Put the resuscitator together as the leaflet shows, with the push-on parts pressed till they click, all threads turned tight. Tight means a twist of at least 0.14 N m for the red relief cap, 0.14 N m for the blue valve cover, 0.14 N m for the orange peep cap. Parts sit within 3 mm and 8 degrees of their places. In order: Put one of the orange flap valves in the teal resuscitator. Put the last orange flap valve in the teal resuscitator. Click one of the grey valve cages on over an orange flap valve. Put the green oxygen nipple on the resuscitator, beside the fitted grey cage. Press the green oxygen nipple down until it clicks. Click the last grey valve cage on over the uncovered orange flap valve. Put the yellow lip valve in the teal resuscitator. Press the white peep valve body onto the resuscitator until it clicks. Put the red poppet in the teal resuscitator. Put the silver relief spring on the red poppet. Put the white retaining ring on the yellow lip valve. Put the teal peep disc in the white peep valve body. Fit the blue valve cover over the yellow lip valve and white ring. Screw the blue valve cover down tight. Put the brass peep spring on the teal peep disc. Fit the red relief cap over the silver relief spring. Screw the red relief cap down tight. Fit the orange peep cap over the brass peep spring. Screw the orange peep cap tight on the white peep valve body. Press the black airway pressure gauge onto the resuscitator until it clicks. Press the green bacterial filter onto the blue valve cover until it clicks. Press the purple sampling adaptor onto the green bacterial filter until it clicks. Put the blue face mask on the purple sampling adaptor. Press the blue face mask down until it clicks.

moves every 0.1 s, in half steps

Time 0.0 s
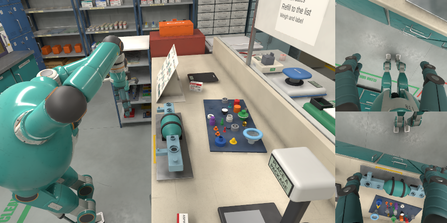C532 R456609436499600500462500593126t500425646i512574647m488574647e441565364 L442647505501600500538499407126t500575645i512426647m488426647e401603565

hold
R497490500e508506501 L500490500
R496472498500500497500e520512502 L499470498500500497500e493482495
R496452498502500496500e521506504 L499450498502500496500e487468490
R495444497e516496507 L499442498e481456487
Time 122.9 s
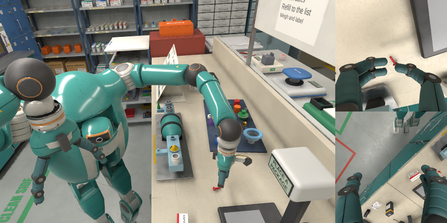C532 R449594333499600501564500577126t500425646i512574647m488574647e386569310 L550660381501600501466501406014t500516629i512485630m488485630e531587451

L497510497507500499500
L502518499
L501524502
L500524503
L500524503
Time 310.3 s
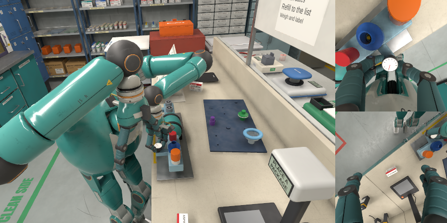C532 R484594355499600500550500587126t500425646i512574647m488574647e426569321 L490646413501600500444500417026t500521644i512478646m488478646e538579468

L500522500
L501524502
L501526502
L501526502
hold
hold
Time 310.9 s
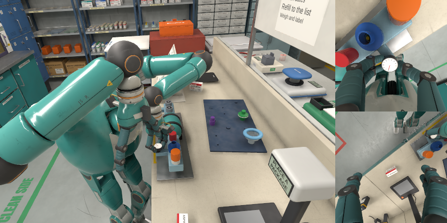C532 R484594355499600501550500587126t500425646i512574647m488574647e426569321 L490646413501600500444500417025t500520644i512478646m488478646e538579468

L500510503
L500498503
L500496503
hold
hold
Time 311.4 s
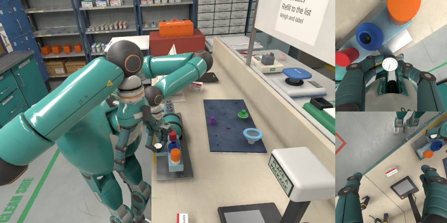C532 R484594355499600500550500587126t500425646i512574647m488574647e426569321 L490646413501600500444500417026t500521644i512478646m488478646e538579468

hold
L501500502500498500500t500474488i500521493m500522492
Lt500491497i500507498m500508498
L501500502500498500500t500501500i500499500m500499500
Lt500502500i500498500m500498500
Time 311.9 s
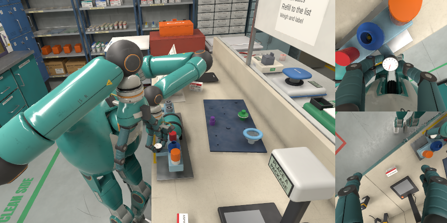C532 R484594355499600500550500587126t500425646i512574647m488574647e426569321 L490646413501600500445500417030t500523645i512476646m488477646e538579468

Lt500502500i500497500m500497500
L500502500t500503500i500496500m500496500
Lt500505500i500496500m500495500
Lt500505500
L500498500
L500486500
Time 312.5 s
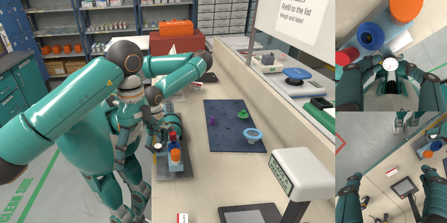C532 R484594355499600500550500587126t500425646i512574647m488574647e426569321 L490646413501600500445500416040t500529645i512472646m488472646e538579468

L505470503501500502500
L527458517
L552454535t500497500i500503500m500504500
L573464551i500504500
L584478558t500496500i500504500m500504500
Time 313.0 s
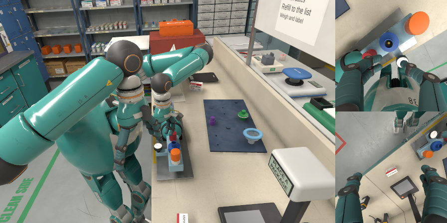C532 R484594355499600500550500587126t500425646i512574647m488574647e426569321 L499636420500600500445500416038t500528645i512474646m488474646e541575482

L588488560t500496500i500504500m500504500
L591492560500500500500i500504500m500504500
L591498560t500497500e500502601
L590502563t500493499i500506499m500506499
L590504563t500499501i500501501m500501501
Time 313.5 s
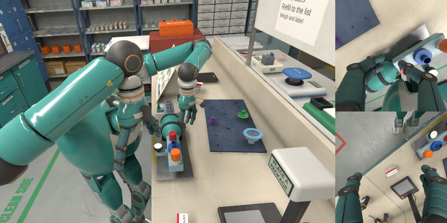C532 R484594355499600501550500587126t500425646i512574647m488574647e426569321 L523634437500600500445500417026t500523645i512479646m488479646e542576509

L592504562t500493498i500506498m500506498
L591508560t500502501i500498501m500498501
L589510559
L588510560
L589510561e481502546
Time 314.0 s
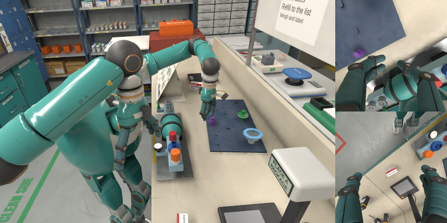C532 R484594355499600500550500587126t500425646i512574647m488574647e426569321 L547636454500600500445500416026t500522645i512479647m488479647e537579527

L589512561500500500500e484500537
L591514560
L591516560
L589514559
L588516560
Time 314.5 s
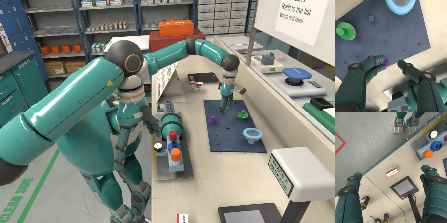C532 R484594355499600500550500587126t500425646i512574647m488574647e426569321 L571640470499600500445499416027t500523645i512479647m488479647e534580535

L588520560
L588522560
L587522558
L577522550
L563522542
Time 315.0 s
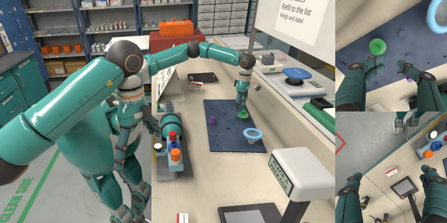C532 R484594355499600500550500587126t500425646i512574647m488574647e426569321 L594645486499600500445499416027t500523645i512479647m488479647e536585533

L545518530
L529516520
L517512512
L509510505
hold
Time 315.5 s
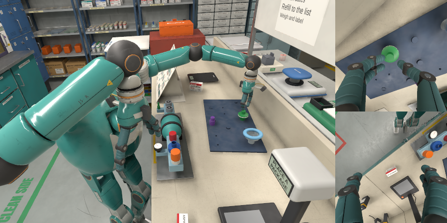C532 R484594355499600500550500587126t500425646i512574647m488574647e426569321 L602649492500600500445500416027t500523645i512479647m488479647e538588530

hold
L500500500
hold
hold
L500508500
L500516500
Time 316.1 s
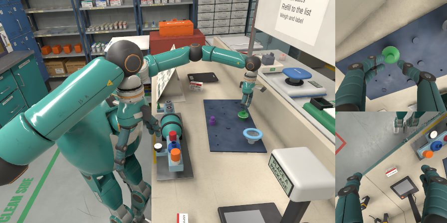C532 R484594355499600500550500587126t500425646i512574647m488574647e426569321 L602650492500600500445500416027t500523645i512479647m488479647e538588530

L500528500e502504496
L500534500t500496500i500505500m500505500
L500530500t500495500i500506500m500506500
L498526501t500495500i500506500m500506500
L500512500t500495500i500506500m500506500
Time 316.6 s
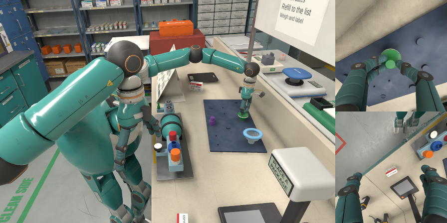C532 R484594355499600500550500587126t500425646i512574647m488574647e426569321 L602658492500600500445500416017t500518646i512484647m488484647e538590529

Lt500495500i500506500m500506500
Lt500499499i500502499m500502499
Lt500494497i500505497m500505497
Lt500488495i500509496m500509496
Lt500484493i500511495m500511495
Lt500485494
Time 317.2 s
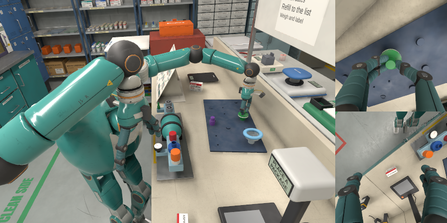C532 R484594355499600500550500587126t500425646i512574647m488574647e426569321 L602658492500600500445500416012t500516645i512487646m488487646e538590529

Li500511496m500511496
L500498500
L500486500
L493472495
L471460477
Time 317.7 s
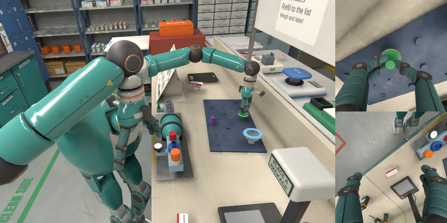C532 R484594355499600500550500587126t500425646i512574647m488574647e426569321 L601655491500600500445500416012t500515645i512487646m488487646e538589530

L447456458
L430458446
L421460438
L418464435
L418466435
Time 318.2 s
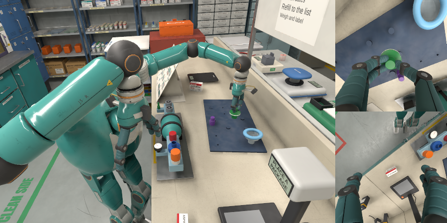C532 R484594355499600500550500587126t500425646i512574647m488574647e426569321 L583644477501600500445500416012t500515645i512487646m488487646e535583534

L418468435
L418468435e505480483
L418470435
L418472435
L418470435
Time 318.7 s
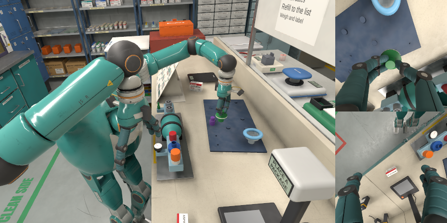C532 R484594355499600500550500587126t500425646i512574647m488574647e426569321 L562636459500600500445500416012t500515645i512487646m488487646e536579529

L418472435
L417474433
L418476435500498500500e513482443
L418476435e511480437
L418474435e510480433
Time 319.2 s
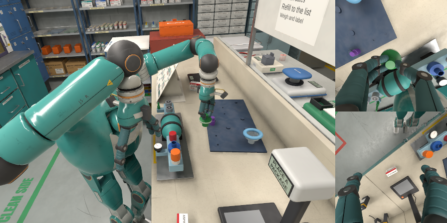C532 R484594355499600500550500587126t500425646i512574647m488574647e426569321 L540629441501600500446500416012t500515645i512487646m488487646e540575515

L416478435
L417480433
L417478433
L418480435
L428486443
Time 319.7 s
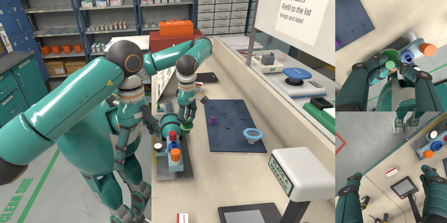C532 R484594355499600500550500587126t500425646i512574647m488574647e426569321 L518623423500600500446500416012t500515645i512487646m488487646e541570493

L439492451
L455498464e488486450
L470502476
L483504486
L492506494
